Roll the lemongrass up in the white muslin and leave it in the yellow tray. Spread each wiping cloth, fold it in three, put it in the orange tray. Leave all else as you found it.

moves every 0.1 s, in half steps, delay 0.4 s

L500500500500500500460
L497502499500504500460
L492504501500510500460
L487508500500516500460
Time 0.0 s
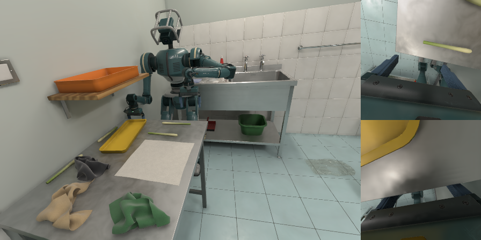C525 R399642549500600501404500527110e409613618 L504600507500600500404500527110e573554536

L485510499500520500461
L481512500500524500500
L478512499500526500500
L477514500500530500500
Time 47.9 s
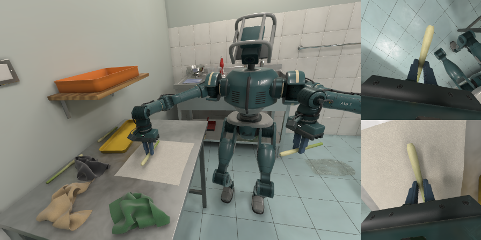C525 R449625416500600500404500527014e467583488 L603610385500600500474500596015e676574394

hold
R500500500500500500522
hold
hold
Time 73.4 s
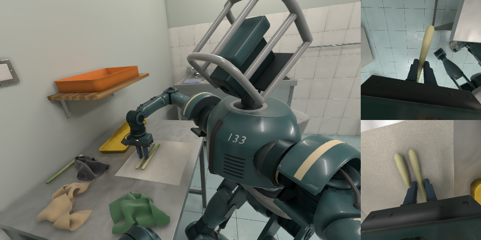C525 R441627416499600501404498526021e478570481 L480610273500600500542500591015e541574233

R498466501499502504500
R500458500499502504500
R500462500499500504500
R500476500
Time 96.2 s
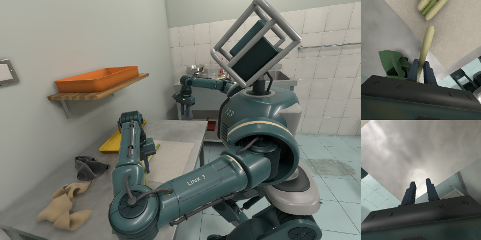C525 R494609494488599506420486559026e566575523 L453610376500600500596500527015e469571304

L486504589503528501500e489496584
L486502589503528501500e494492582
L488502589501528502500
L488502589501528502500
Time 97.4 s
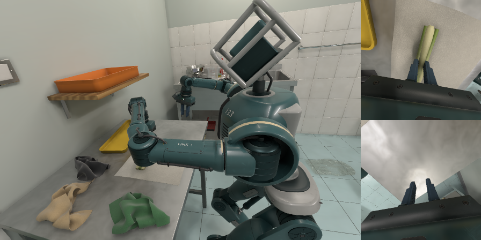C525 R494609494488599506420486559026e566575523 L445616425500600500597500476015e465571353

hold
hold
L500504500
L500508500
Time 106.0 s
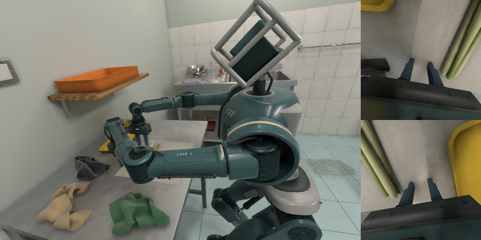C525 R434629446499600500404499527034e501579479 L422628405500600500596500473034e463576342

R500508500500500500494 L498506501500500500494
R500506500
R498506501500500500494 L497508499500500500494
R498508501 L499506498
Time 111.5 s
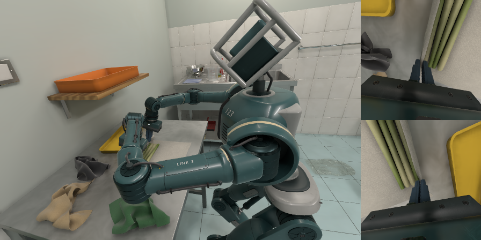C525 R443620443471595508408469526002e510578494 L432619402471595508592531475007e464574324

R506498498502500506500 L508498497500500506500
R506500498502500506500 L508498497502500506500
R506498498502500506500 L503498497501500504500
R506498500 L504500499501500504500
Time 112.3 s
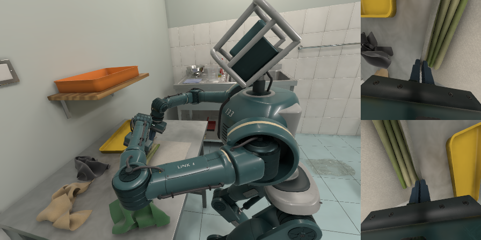C525 R446619442461592511412460525002e513579496 L434618401462592511588540475007e464574321

hold
hold
hold
hold
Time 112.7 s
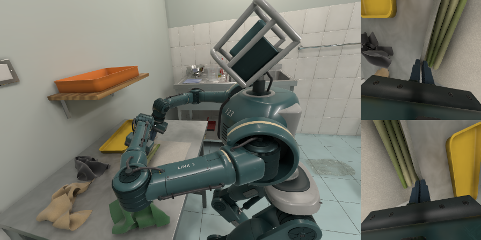C525 R447619442460591512412458525002e513579497 L435618401460591512588542476006e464574320

R500500500501500502500 L502500499501500502500
R502500499501500504500 L502500499499500504500
R504500501502500506500 L503502497499500504500
R506500498502500506500 L504500499502500506500
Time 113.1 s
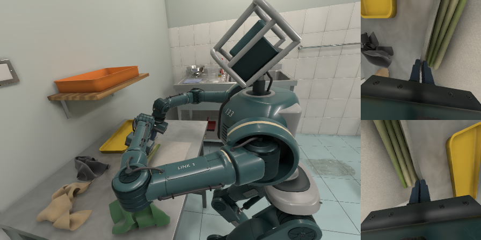C525 R447619442460591512412458525002e513579496 L435618401460591512588542476006e464574320

R506500498502500506500 L506500498502498506500
R506500498503500508500 L506500498503500508500e501494491
R506500498501500508500e507498508 L506500498503500508500
R506500498503500508500 L508500497503500508500
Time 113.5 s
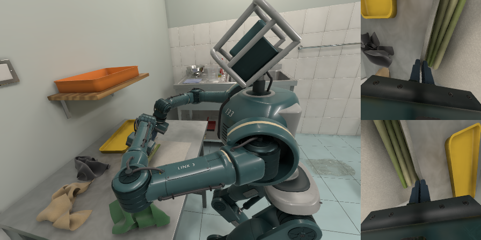C525 R448619442457589513414455524002e513579497 L436618401457589512586545476006e465574319

R508498499503500509500 L508500497501500508500
R508500499503500509500 L508500497501500510500
R508500497501500510500 L508498497503500509500
R508500497503500509500 L508500497503500509500
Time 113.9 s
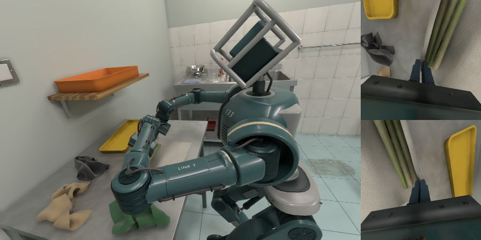C525 R449618442452587514417450524002e514579498 L437618401452587514584550477006e465573318

R508500497503500509500 L508500497501500510500
R508500497503500509500 L508500497501500510500
R508500497503500509500 L508500497503500509500
R508500499503500509500 L508500497503500509500
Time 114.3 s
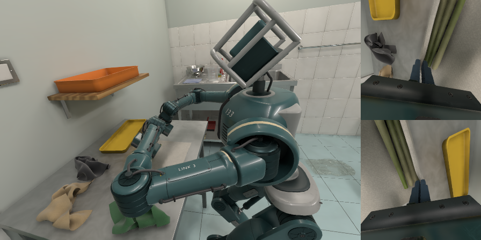C525 R451618441445582515421443522002e516580499 L439618400446583515580556478006e465574316

R510500499503500509500 L509500497503500509500
R509500497503500509500 L510500499501500508500
R508502497503500509500 L508502497501500510500
R508502497503500509500 L508502497503500509500
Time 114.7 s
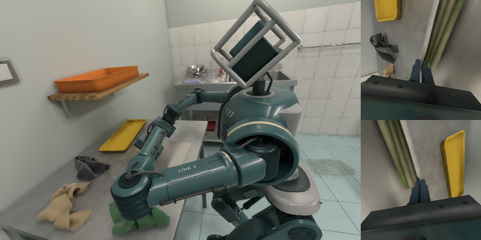C525 R452618441440578517425437521002e517581500 L441618400440578517575563479006e465575315

R509502497503500509500 L509502497503500509500
R509502497503500509500 L509500497503500509500
R508502499503502509500 L509502497503500509500
R508500499503500509500 L509502497503500509500
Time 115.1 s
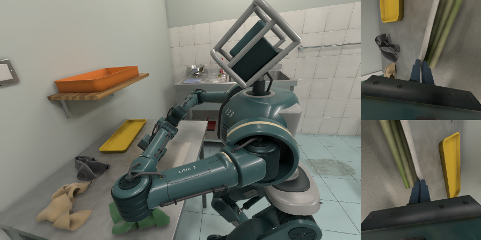C525 R454618440434573518430432520002e517582501 L443618399434573518571568480006e466576315

R509502497503500509500 L509502497501500510500
R509502497503500509500 L508502497501498510500
R508502497503500509500 L508502497503500508500
R508502499503500508500 L508500497503500508500
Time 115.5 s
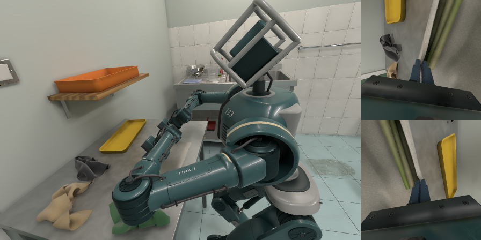C525 R456619440429568520435426518002e518583501 L445618399429568520565573482006e466577314

R508502499503500508500 L508500497503500508497
R506500500503502508500 L508502499503500508500
R506500498502502506500 L506502498500500506500
R506500498502500506500 L504500499500500506504
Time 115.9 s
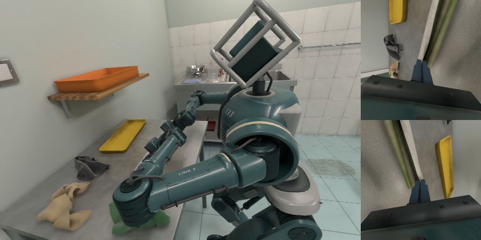C525 R458619439425563521440422517002e518584501 L446618398425563521560578483002e466578315

R504502499 L504500499
R502502499501500504500 L504502499501500504500
R502500499
hold
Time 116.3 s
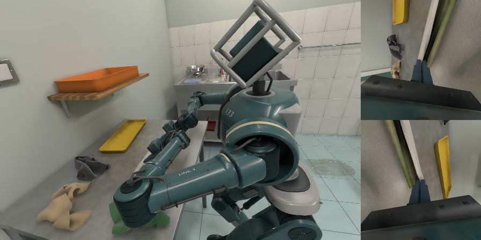C525 R459619439422558522444419516002e518585501 L448618398422559521556581484002e466579315

hold
hold
hold
hold
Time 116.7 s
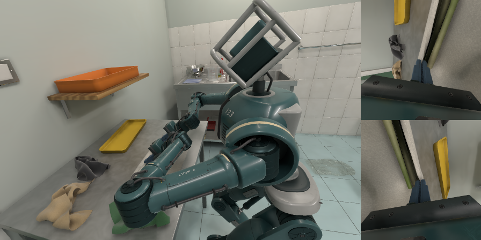C525 R460619439421557522445418516002e518586500 L448619398421557522555582484002e466580315

R502502499 L502500499
R504502499 L504500499
R504502499 L506500498
R504502499 L506500498
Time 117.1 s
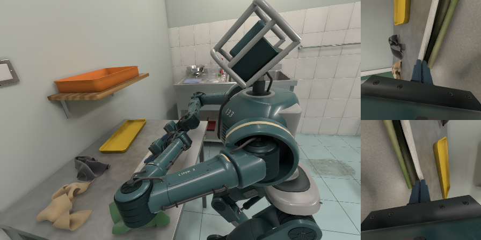C525 R460619439421557522445418516002e518586501 L448619398421557522555582484002e466580315

hold
hold
hold
R500500500500500500516 L500500500502500499516
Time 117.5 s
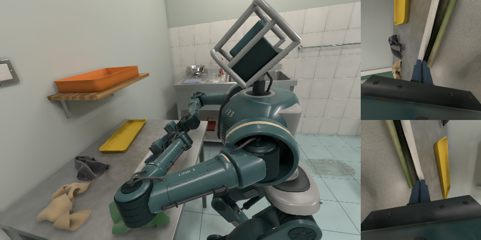C525 R460620438421557522445418516002e518586500 L449619397421557522555582484002e466580315

hold
hold
hold
hold
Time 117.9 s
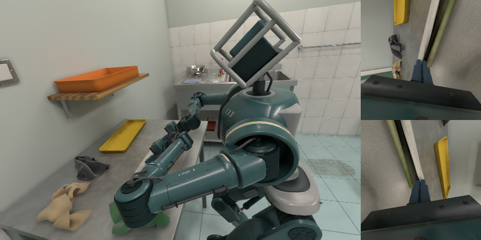C525 R461620438421557522445418516005e518586500 L449619397421557522555582485006e466580315

hold
hold
hold
R506498498499500498500 L506500498499500498500
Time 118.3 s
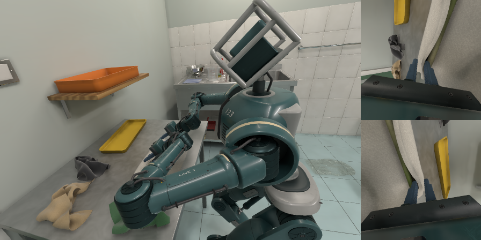C525 R461620438421557522445418516018e518586500 L449619397421557522555582485018e466580315

R512496498499500496500 L511498496
R518496496 L517496494499500496500
R519498494499500496500e496490499 L520496495
R523498492499500496500e495492498 L521496495497500497500e498492505
R523496494500500494500 L523496494496500495500e497492503
R521494493497500492500 L521496495497500492500e499494503
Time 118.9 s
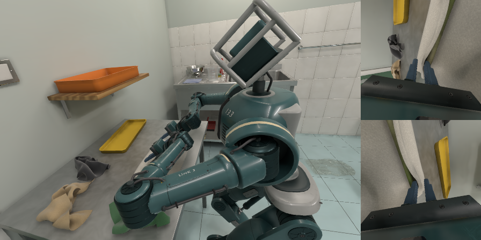C525 R462619438422558522444419516018e518586501 L451618397422558522556581485018e466580315

R517494494497500492500 L517498494497500491500
R511496496497500491500 L511496496497500491500
R506494498496500489500 L506494500498500488500
R502494499496500489500 L503494501498500488500
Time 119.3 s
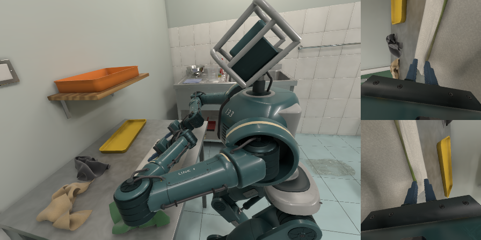C525 R467618437424561521441421516018e517585500 L456618396424561521559579483018e466579316

R502496499498500488500 L502496499496500489500
R502496499498500488500 L502496499496500489500
R504494499495500487500 L502494499496500489500
R504494499495500487500 L502494499496500489500
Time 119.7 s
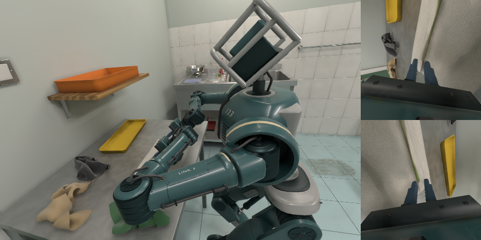C525 R469617436429567520435426519018e517584500 L458617395429568520565574482018e466578315

R502496499496500489500 L502496499496500489500
R502496499496500489500 L501496497498500488500
R502494499496500489500 L501494497498500488500
R502494499496500489500 L504494499496500489500
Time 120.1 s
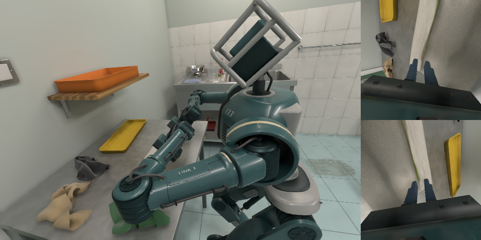C525 R470616436435574518429433520018e517582500 L458616395435574518571567480018e466576315

R502494499496500489500 L504496501496500489500
R504494499496500489500 L503496501496500489500
R504496499497500491500 L502496499496500489500
R502496499497500492500 L502496499497500491500
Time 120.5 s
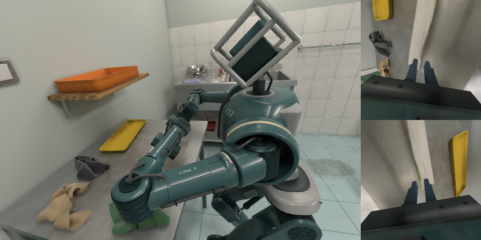C525 R470615436442580516423440522018e517581500 L459614395442580516577560478018e466575315

R502498499497500492500 L502496499497500492500
R502498499500500494500 L502496499498500494500
R500498500501500496500 L502498499499500496500
R500498500499500498500
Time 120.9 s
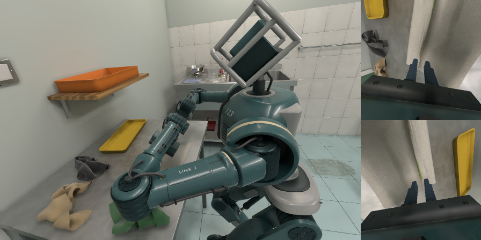C525 R471614436448584514419446523018e517580500 L459614395449585514581553477018e465574315

hold
hold
hold
R497500499497504499518e497490497 L499500496499500498540
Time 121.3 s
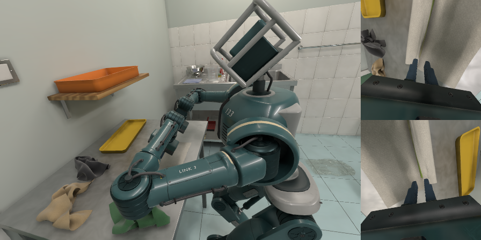C525 R471614436452587514417450523018e516580500 L460613394452587513583550476018e465574315

R495500498497510497500e492486494 L498498494499500498540
R492500496494514496500 L496498493501500497540
R492502496494516496500e491490492 L495498491501500496540
R490500495494518494500 L497498491499500496540
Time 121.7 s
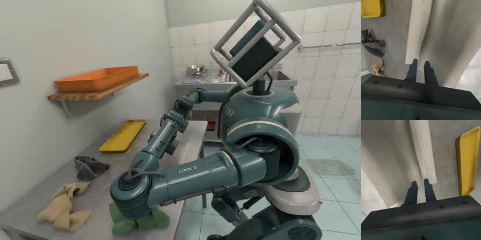C525 R471614435452587514417450525020e516579500 L460613394452587513584549476020e465574315

R490500495492520494500 L497498491499500496540
R490502495492522494500e488488489 L496500489498500494534
R487500494492524494500e485474486 L495498487498500494500
R485498493492526494500e485478486 L495496485498500494500e506494485
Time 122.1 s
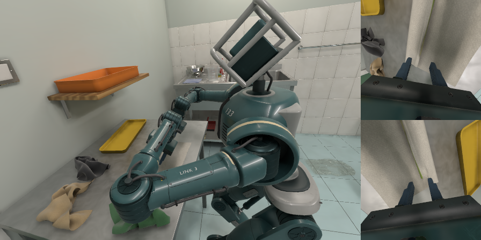C525 R469614435457589515419455536036e514577498 L459612393454588513585548476056e466573313

R487500492489526493500e486482484 L493494486498500494500
R487500492489528493500e487480486 L495496485498500494500
R487502492489528493500e486490484 L495500485498500494500
R484498491489528493500e486496484 L493496486498500494500
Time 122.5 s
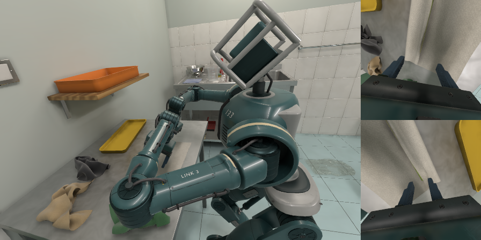C525 R466614433464592517425461553036e511574495 L458612390458590512587543475090e467574310

R485500493489528493500 L495498485498500494500
R484500491489528493500 L495496485500498494500
R486500490489528493500 L495496485500500494500
R486500490489528491500 L495496485498500494500
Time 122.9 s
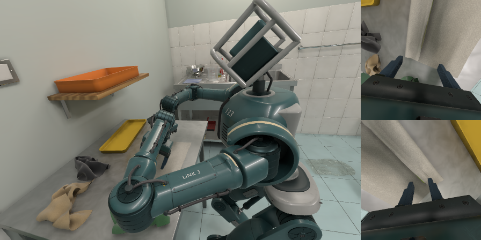C525 R464614431473595516436469570036e508571491 L457611387462592510588539475090e468572307

R487500492489528493500e489492487 L495496485498500494500
R485502493491528492500e492478488 L495496485498500494500e504498492
R484500491491528492500e491484486 L493498486498500494500e504498488
R484500491489528493500 L493498486498500494500
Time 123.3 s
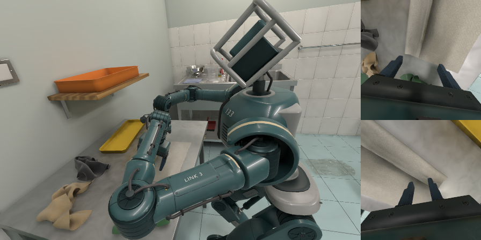C525 R460614429482597514451479585036e506572488 L456611383466594510590535475090e469572304

R486500490489528493500 L495496485498500494500
R486500490489528493500 L495496485498500494500
R484500491489528493500 L493498486498500494500
R483500489489528493500 L493498486498500494500
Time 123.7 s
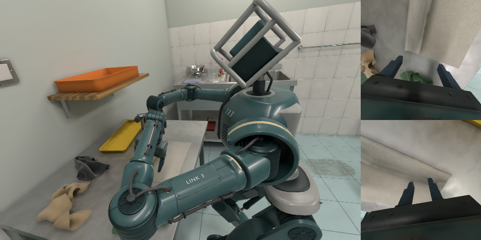C525 R457614428490599510469487594036e504570485 L454610380470595509592531474090e470571301

R483500489489528493500 L494498487498500494500
R483502489492528494500 L492498488498500494500
R483506487494528496500 L492500488500498494500
R483510487497528499500 L492500490500500494500
